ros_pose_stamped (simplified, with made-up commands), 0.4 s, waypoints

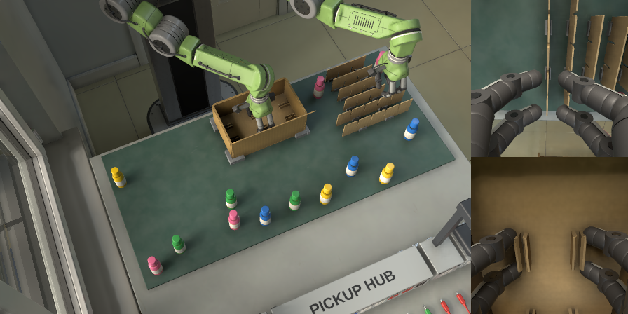R 435 109 54, -1 1 -100, -100 0 1, 58, tips 19 -36 146, 18 38 146, -18 38 146, -18 -36 146. L 582 477 221, 0 0 -100, -100 0 0, 13, tips 18 15 147, 18 -14 147, -18 -15 147, -18 15 147. Base. Camera 1333 -285 1647, -45 15 -88, 39 92 -4
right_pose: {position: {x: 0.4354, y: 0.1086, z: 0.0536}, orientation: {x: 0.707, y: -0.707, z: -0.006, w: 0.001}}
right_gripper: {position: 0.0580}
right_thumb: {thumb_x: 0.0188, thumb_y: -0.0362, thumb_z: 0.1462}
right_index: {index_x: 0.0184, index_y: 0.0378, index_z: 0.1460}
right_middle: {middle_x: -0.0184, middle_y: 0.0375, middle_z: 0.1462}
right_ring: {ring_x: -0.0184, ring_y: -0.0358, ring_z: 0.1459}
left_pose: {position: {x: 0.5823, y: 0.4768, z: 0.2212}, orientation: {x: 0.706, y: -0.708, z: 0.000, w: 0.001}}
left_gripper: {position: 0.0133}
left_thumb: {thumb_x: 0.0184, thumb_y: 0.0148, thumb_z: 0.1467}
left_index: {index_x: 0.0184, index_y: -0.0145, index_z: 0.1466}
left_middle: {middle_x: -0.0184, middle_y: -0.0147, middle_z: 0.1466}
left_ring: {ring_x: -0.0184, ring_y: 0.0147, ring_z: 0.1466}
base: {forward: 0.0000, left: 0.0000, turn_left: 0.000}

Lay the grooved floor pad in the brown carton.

right_pose: {position: {x: 0.4356, y: 0.1091, z: 0.0310}, orientation: {x: 0.707, y: -0.707, z: -0.005, w: -0.002}}
right_gripper: {position: 0.0430}
right_thumb: {thumb_x: 0.0186, thumb_y: -0.0205, thumb_z: 0.1432}
right_index: {index_x: 0.0184, index_y: 0.0138, index_z: 0.1410}
right_middle: {middle_x: -0.0184, middle_y: 0.0130, middle_z: 0.1411}
right_ring: {ring_x: -0.0184, ring_y: -0.0126, ring_z: 0.1408}
left_pose: {position: {x: 0.5818, y: 0.4769, z: 0.2214}, orientation: {x: 0.706, y: -0.708, z: -0.001, w: 0.001}}
left_gripper: {position: 0.0132}
left_index: {index_x: 0.0184, index_y: -0.0145, index_z: 0.1471}
left_middle: {middle_x: -0.0184, middle_y: -0.0151, middle_z: 0.1467}
left_ring: {ring_x: -0.0184, ring_y: 0.0150, ring_z: 0.1467}
base: {forward: 0.0002, left: -0.0002, turn_left: 0.000}
